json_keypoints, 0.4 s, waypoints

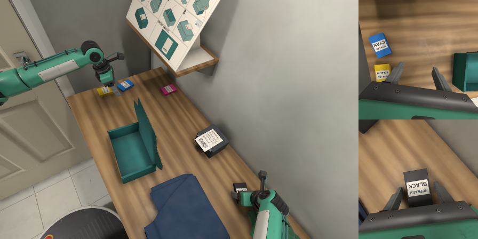R 745 -300 15, 23 30 -92, 80 -61 0, 76. L 575 424 138, 26 -16 -95, -40 -92 5, 70. Base. Camera 330 -204 803, 46 37 -81, 76 -64 13
{"right": {"points": [716.6, -336.5, 125.9, 706.2, -271.0, 14.9, 782.9, -329.4, 15.2]}, "left": {"points": [544.1, 444.1, 251.7, 557.3, 382.9, 139.8, 593.2, 465.8, 135.2]}, "base": [0.0, 0.0, 0.000]}

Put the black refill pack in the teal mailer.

{"right": {"points": [715.9, -335.8, 127.1, 706.9, -272.0, 15.5, 781.5, -328.7, 16.4]}, "left": {"points": [543.6, 444.0, 252.0, 556.9, 382.8, 140.1, 592.8, 465.6, 135.5]}, "base": [0.0, -0.1, 0.000]}
